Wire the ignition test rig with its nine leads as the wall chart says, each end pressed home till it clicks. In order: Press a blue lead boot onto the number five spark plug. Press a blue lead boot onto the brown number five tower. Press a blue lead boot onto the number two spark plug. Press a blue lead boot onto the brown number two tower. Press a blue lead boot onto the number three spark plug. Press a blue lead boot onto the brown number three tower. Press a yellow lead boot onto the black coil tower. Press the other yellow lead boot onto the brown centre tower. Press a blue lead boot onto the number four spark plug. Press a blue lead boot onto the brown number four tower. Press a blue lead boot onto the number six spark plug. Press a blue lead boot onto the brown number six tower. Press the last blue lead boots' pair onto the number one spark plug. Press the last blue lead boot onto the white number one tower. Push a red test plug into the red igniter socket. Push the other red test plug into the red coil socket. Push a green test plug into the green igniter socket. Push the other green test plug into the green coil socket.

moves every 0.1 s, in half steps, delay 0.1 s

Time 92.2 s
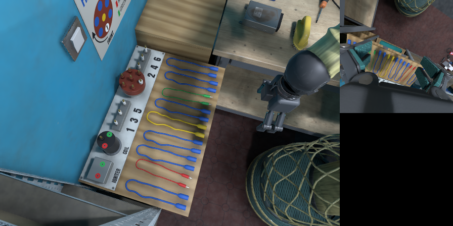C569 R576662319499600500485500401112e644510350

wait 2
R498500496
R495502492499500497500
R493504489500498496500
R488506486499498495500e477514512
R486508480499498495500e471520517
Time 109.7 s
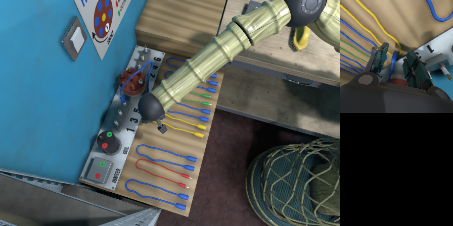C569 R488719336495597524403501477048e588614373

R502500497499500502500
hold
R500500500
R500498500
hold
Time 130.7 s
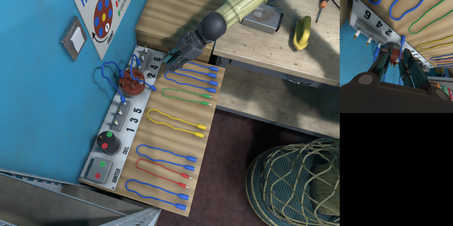C569 R506699384438577486523501403027e641604436

hold
hold
R494520494502492489521
R486546489505484480500e460536489
R476572485510476471500e437556480
R473584483514470466500e424562468
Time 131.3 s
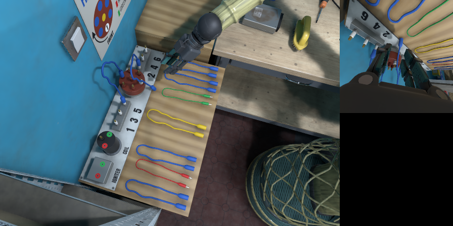C569 R505704383445582484529500404045e637608435

R477574484511474470500e427554463
R483556485509480477500
R492528493507488488500
hold
R500500500
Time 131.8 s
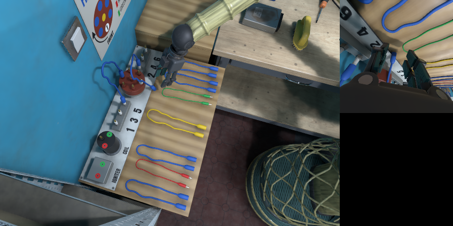C569 R499721380469594483548499412048e621620427

R501500498500500500500
hold
hold
R500498500
hold
R498500499500500500484
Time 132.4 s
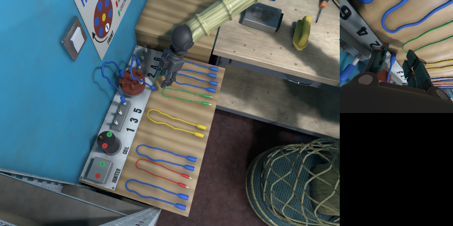C569 R499721380469594483548500412048e620620427

R493508496
R485518491
R474530484501502498500
R469538481
R474534484
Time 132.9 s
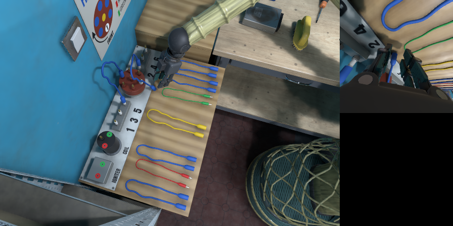C569 R495725378470594483547499412032e614623422

R481522489
R491510495
R498504496
hold
hold
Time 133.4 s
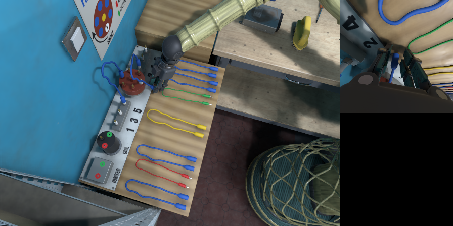C569 R491730376470594483547499412032e612626420

hold
R499500497500500500468
hold
hold
hold
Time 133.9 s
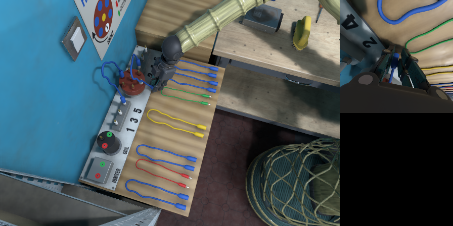C569 R491730376470594483547499412017e611625420

R500498500
R500480500e507494504
R499456497501504503500e511478505
R500432488499520506500e516454500
R501420479495536511500e517424487
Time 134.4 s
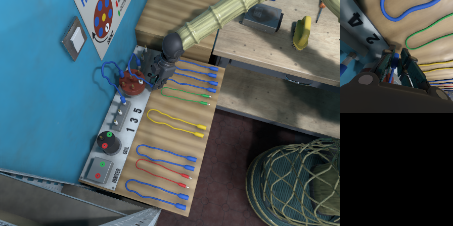C569 R491724376468594484545500411017e613624421

R500418472496548514500e516404470
R501420468495554516500e510394452
R492426467497554517500e502394431
R479432469499550518500e490402412
R457448471501544517500e475430403
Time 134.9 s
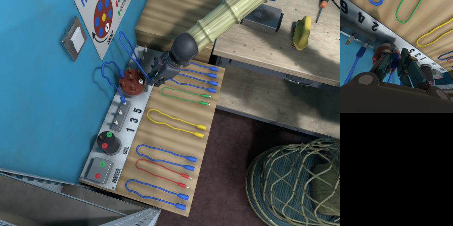C569 R490703368451587499501499400017e616599411

R436464475503536518500e460460403
R420482482504528516500e452490410
R411492485504522516500e447512418
R420502493504514512500e452528440
R438510502502508508500e464534467
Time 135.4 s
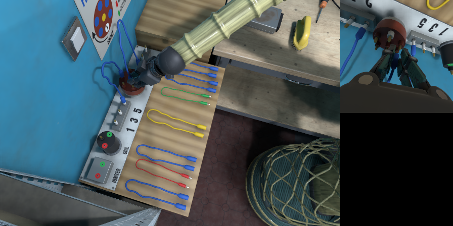C569 R471696364441579516473500404017e605591388

R464510506
R485506505
hold
hold
hold
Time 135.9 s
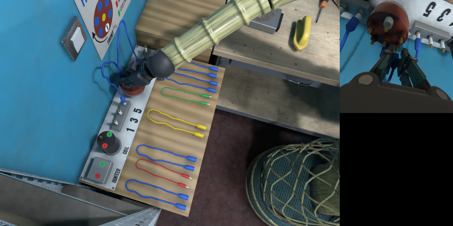C569 R464697365439577518471500404017e600596384

hold
hold
R499506502497500501500
R499516502
R499524502497500501500
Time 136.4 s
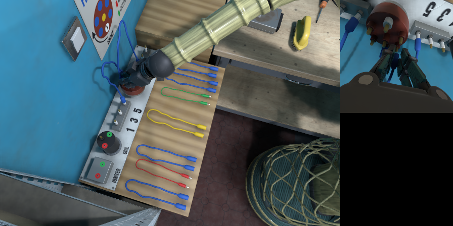C569 R464699365439577517471498404017e600597384

R500526500
R500524500
R500528500
R500530500
R500534500
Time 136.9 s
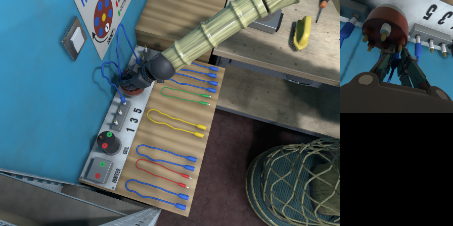C569 R464703365438576517471497404017e599598383

hold
R500524500
R500512500
R500502500
R500498500e502510515
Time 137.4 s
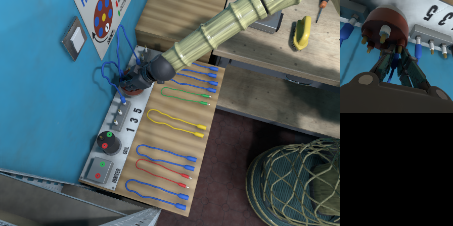C569 R464704365438576517471498404017e598598382

Re500508512
R500498500
hold
hold
R500498500500500500510
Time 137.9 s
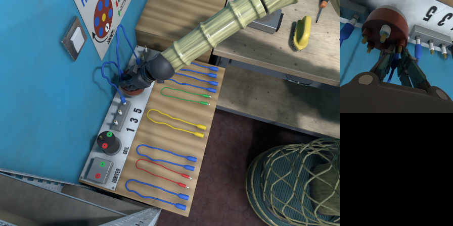C569 R464704365439577516471498404017e599599384

R500498500500500500509
hold
hold
R501498498
R505494499
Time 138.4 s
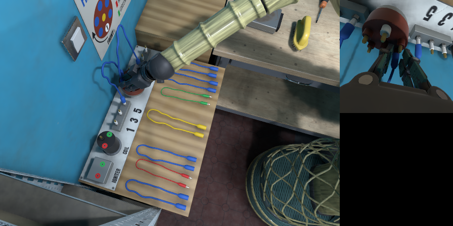C569 R464704365439577516471498404026e599599384

R512486496
R523474493
R536464491
R548456487
R559456484498500496500e539452517
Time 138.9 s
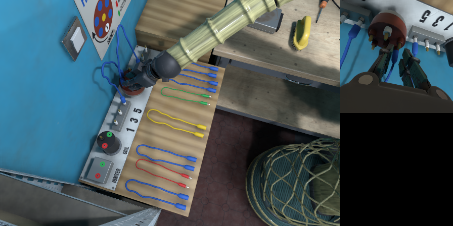C569 R470697364439577516471497404026e602593384

R570462482497500489500e543458526
R578470480497500486500e544460527
R570478482497500486500e538468523
R554486484497500489500e526480518
R530494490498500492500
